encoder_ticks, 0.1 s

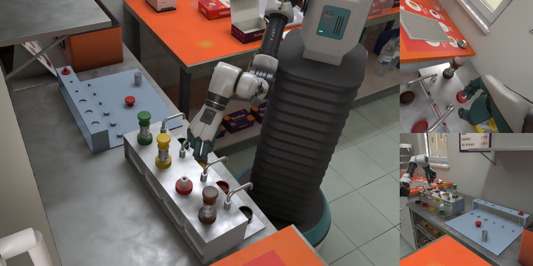R joints 43 -1 85 -6 -90 7, 620 -244 1027, 0 0 -100, 99 -16 0, 26, tips 15 26 125, 24 67 126, 6 67 125, -10 40 66, -22 39 60. Torso joints 395. Base. Camera 1414 -35 1834, -72 -21 -67, -34 94 7
2532,2041,3017,1975,1020,2133,26,15,26,125,24,67,126,6,67,125,-10,40,66,-22,39,60,395,0,0,2048

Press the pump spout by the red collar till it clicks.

2534,2070,3026,2068,1014,2045,26,15,26,125,23,67,126,6,68,125,-10,40,66,-22,39,60,395,0,0,2048
